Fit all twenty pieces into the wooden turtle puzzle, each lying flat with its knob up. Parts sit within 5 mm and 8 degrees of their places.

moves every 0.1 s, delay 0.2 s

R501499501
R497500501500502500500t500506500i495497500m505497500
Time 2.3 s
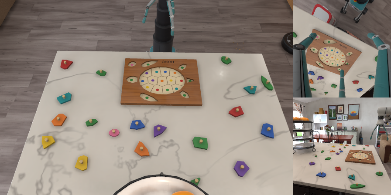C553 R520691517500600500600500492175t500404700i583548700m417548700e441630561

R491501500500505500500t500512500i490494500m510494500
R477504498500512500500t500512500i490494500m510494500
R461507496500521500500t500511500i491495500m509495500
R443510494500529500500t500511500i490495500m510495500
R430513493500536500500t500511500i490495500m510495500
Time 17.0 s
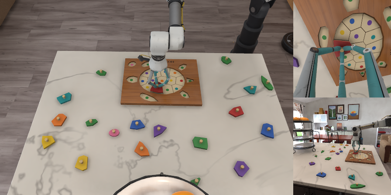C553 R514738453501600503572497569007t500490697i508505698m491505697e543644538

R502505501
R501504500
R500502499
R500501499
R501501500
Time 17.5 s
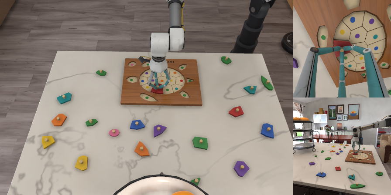C553 R514741453501600502573498568007t500490697i508505698m491505697e542644538

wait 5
R502500501
hold
hold
Rt500519493i473482485m528484486
R502499501t500507497i489493495m511494495
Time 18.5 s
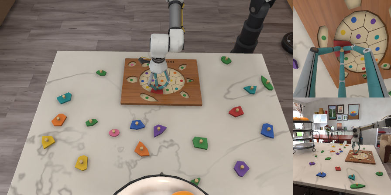C553 R514741453501600502573498568007t500489698i508505698m491505697e543644538

Rt500499500i500501500m499500500
Rt500499500i501501500m499501500
Rt500499500i501501500m499501500
R502497501t500498500i501501500m499501500
R502491501t500495500i505503500m495503500
R502484501t500487501i512507501m489506501
R505482501t500484501i515509501m485508501
R510483502t500488501m489507501
R524484503m493504501
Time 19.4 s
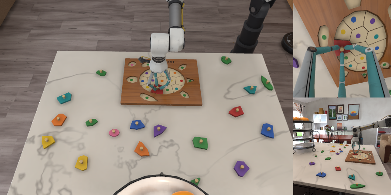C553 R514740453501600502573498568024t500481698i516509698m485509698e543644538

R539484504
R558486506i501500500e497499513
R573489507e497501513
R583493508
R587496508
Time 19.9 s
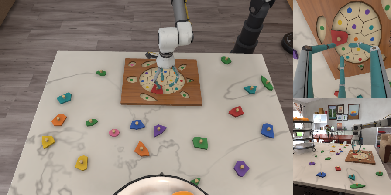C553 R524734454501600502573498568049t500469699i527516699m473516699e541643543

R589498508500500500500
R589499508e502500490
R589499508e503503485
R589499508e504504481
R588498508e506504474
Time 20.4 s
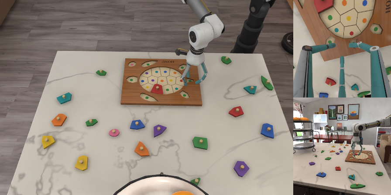C553 R558732457500600501573499568049t500469699i527515699m473516699e541642545

R589499508500500499500
R588499508
R589499508
R589499508
R589498508
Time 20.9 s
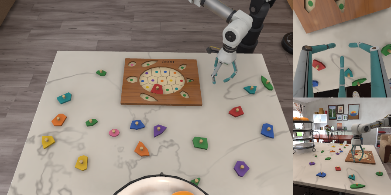C553 R593732460500600501573499568049t500469699i527515699m473516699e544643535

R588499508499499500500
R588499509
R587502509
R583505508
R571511508
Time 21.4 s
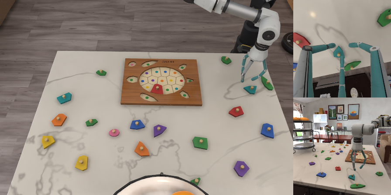C553 R628732462499600501573500569049t500469699i527515699m473516699e554644513

R557514507e534507463
R538514505
R521511503
R509507502
R503503502
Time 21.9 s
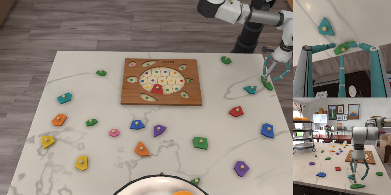C553 R655737465499600500572500569049t500469699i527515699m473516699e570648494

hold
R501499502
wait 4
R499498502
hold
hold
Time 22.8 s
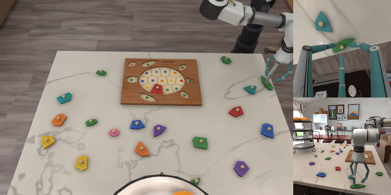C553 R658739465500600500572500569049t500469699i527515699m473516699e572649492

hold
hold
R500505501t500504500i496498500m505497500
R499510501t500510500i491495500m510495500
R499513501t500511500i490494500m510494500
R500512501t500511500i490494500m510494500
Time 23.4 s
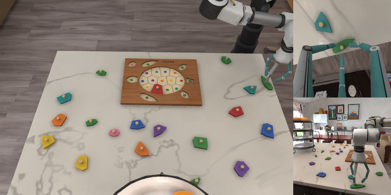C553 R657739465500600500572500569048t500470699i526515699m474515699e572649492

Rt500511500i490494500m509494500
R501504501t500503500i496498499m505497499
Rt500512496i484491494m517490493
Rt500502500i498499500m502499500
Rt500509498i489494497m511494497
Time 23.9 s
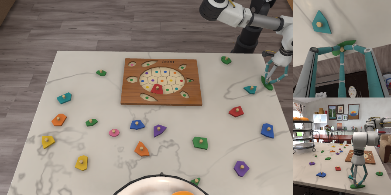C553 R657743465500600500572500569013t500487699i511507699m489506699e572650492

R500497501t500519493i476486489m524487489
R500491501t500528487i465479480m535480480
R498482502499501500500t500525489i469481483m531482483
R491471503499503500500t500522491i471482484m528483485
R480464504499506500500t500521492i472482485m528484485
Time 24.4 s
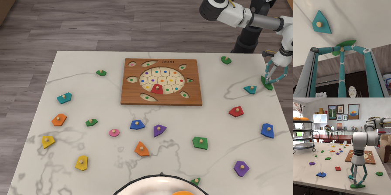C553 R657743465500600500572500569007t500490698i509506698m492505698e572650492

R462467506500510500500
R446476508500514500500t500520492i472481485
R431487511500518500500
R423493512499520500500i473482485m527484486
R419497514499521500500e454493575
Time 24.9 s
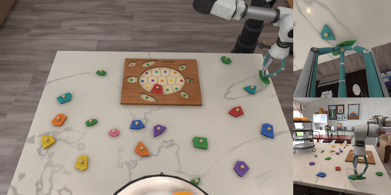C553 R647732466500600499579500562007t500490698i509506698m492505698e563646501

R418498515499522501500e461494577
R418499517499522501500e467497578
R418499517499522501500
R418499518499522501500
R418499519499522501500
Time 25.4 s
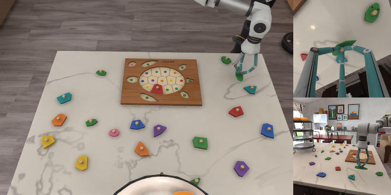C553 R615730470500600498593501537007t500490698i509506698m492505698e545643530

R418499519499522501500i472481485e490495569
R418498520499522501500e495497563
R419499521500522501500e498498556
R419499522500522501500e500497552
R419499522500522501500e502497545
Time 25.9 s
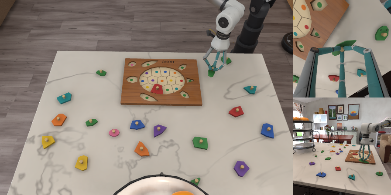C553 R582731477499600497600501507007t500490698i509506698m492505698e539641559

R420499523499522501500e504498538
R420499524499522501500t500520492i473480484m526486486e504499534
R420498524499522501500i475477485m522489489e504500527
R421499525499522501500t500517494i481486491m518492492e504499523
R423500525500522502500t500496502i506501503m492507504e503502515
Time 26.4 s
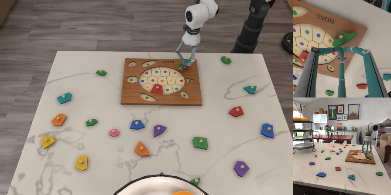C553 R552731484498600497598501479000t500493697i503505696m499499695e540640578

R445500519500516502500t500499501i501498501m498503502e502501509
R469498511t500497502i506500502m493506504e500503501
R490498504500503501500i503501501m496503502e500501499
Rt500499501
R501499500
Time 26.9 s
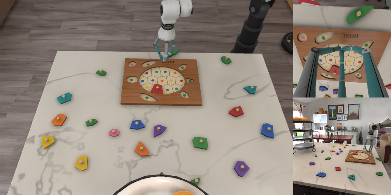C553 R522731493496600497588502453003t500490698i506504698m494503698e541640586

hold
hold
R507499495t500496500i504502500m496502500
R514499489t500490500i509505500m491505500
R527498478t500486500i513508500m487507500
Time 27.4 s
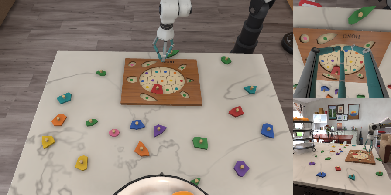C553 R521731493496600497588502452008t500489699i509505699m491505700e541640586

R541498466t500484500i515509500m485509500e494504467
R554499455t500489500e493507455
R563499447500500499500e494507443
R568499442e496507436
R570499441501500499500e499508431
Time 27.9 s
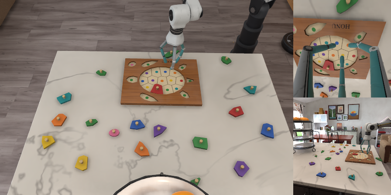C553 R534731482496600497588502452049t500469699i527515699m473515700e540640578

R571499441e503508428
R571499441e507507427
R571499442500500499500e513506424
R571498442e518507423
R571499442500500499500
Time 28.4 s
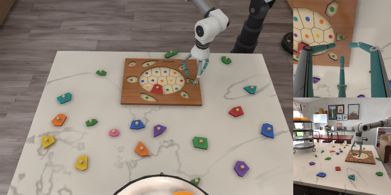C553 R562731459496600498588502452050t500469699i528516699m472516700e540643552

R571499441500500499500
R570499442500500499500
R570499442500500499500
R570498443
R571498443500500499500
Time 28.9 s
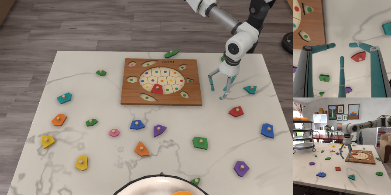C553 R590731435498600499588502452050t500469699i528516699m472516700e549645521

R571498443
R570500443500500499500e562503438
R568502444
R565506446
R556511454
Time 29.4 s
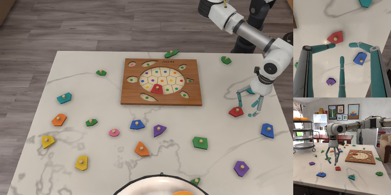C553 R618732412499600501588501452050t500469699i528516699m472516700e570648494

R546516464
R530516477499500499500
R517514488
R507508496
hold
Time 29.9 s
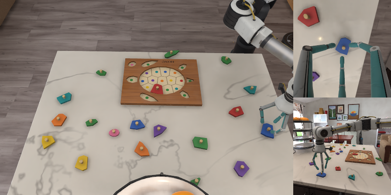C553 R638737396499600501588501452050t500469699i528516699m472516700e595650477

hold
hold
hold
R499504503t500503500i498499500m503499500
R499510504499500500500t500508500i493496500m507496500
R498513504t500512500i490494500m510494500
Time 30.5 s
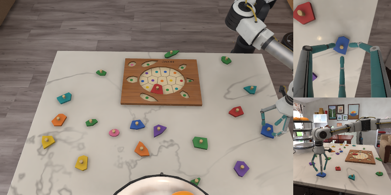C553 R639739395500600500588500452050t500469699i528516699m472516700e597651476

R499511503t500512500i490494500m510494500
R499506503t500512500i490494500m510494500
R500503502t500501500i498499500m502499500
Rt500509497i489494496m511493496
Rt500502500i498499500m502499500
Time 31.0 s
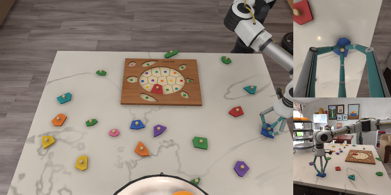C553 R638743395500600500588500452018t500486699i514508699m486508700e597653477

Rt500503501i497498501m503498501
R501497502t500503499i495497498m506497498
R501490502t500516493i480488490m521488490
R499481503500501501500t500524488i470483483m530483483
R493469508500505500500t500522490i473485486m527484486e489488505
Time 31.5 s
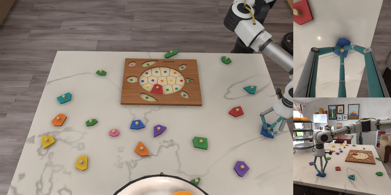C553 R638744395500600500588500452011t500488699i511506699m490506699e596653477

R484463515500511500500t500523489i469482483m531482483e479485509
R470466526500521500500t500524489i467480481m533480481
R457476537500531500500
R446486546500539500500i466480481
R440493551500544500500t500525489
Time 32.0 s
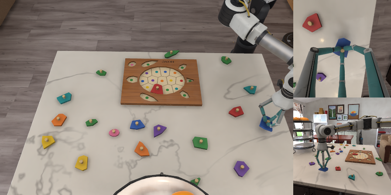C553 R632733400500600499580500440007t500491697i509506698m491505698e590649480

R436497554500546500500
R435498554501547499500
R435498554501547499500
R435498555501547499500
R435498555500547500500
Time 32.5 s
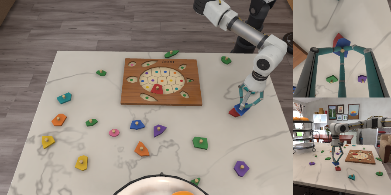C553 R610731417499600499537499407007t500491697i509506698m491505698e565647498

R435498555500548500500
R435498555500548500500e468495562
R435498554501548500500e473499562
R436499554501547500500
R436499555501547500500
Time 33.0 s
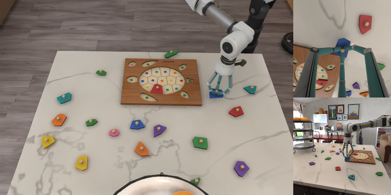C553 R581730440500600499466499406007t500491697i509506698m491505698e548644524

R435499555500547500500
R435498555500547500500e489496561
R435498554500547500500i467479481m534481481e493497558
R436499554500547500500e496499554
R436503553500546500500e499499550
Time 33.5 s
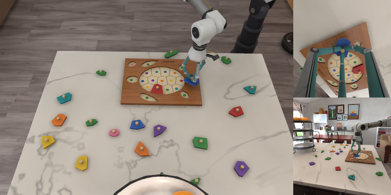C553 R554730461500600499416499446007t500491697i509506698m491505698e540643550

R439506551500545500500e500501544
R447512544500538500500e501504532
R459515535500531500500
R473517523501520501500
R485513513501512501500
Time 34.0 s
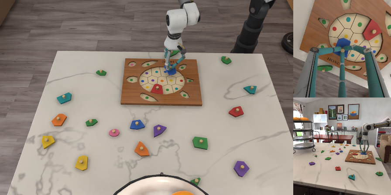C553 R529733481500600499400500504007t500491697i509506698m492505698e539643571

R494508505
R499503502
hold
hold
hold
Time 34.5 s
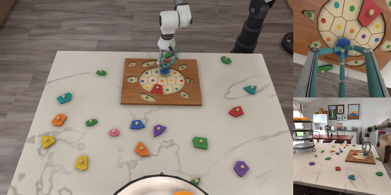C553 R524738485500600500402500518007t500491697i510506698m492505698e539643575

R501499500499500500500
hold
R503499499500502502500
R506500498501504505500
R507501497501505506500
R506503498501504505500
R503505500
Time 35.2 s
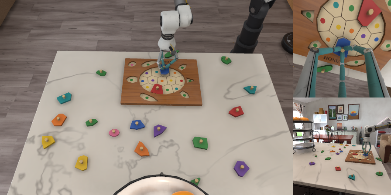C553 R524738485498600500402498520007t500491697i510506698m492506698e539643575

R502506500
R502505500
R502505500
R502504501
R503502502
